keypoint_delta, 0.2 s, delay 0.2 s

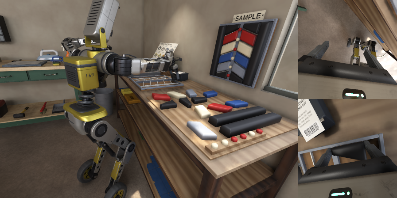R 247 291 1252, 35 91 22, 38 7 -92, 99. L -380 206 1253, 0 100 0, 79 0 -61, 110. Base. Camera 364, 1 39 92, 100 -3 0

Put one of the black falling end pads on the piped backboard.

R498514501503501491495500509 L500500500 B500500500
